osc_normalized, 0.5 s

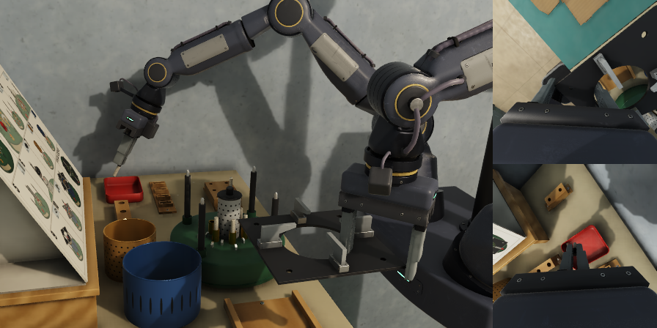R 645 -430 93, 44 0 -90, -45 -86 -22, 7. L 358 252 181, -1 0 -100, 72 -69 0, 75. Base. Camera 720 825 546, -27 -90 -35, -96 27 5

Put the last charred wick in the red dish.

[0.006, -0.007, -0.221, -0.012, 0.008, 0.000, 1.00, 0.000, 0.000, 0.000, 0.000, 0.000, 0.000, -0.18, 0.000, 0.000, 0.000]
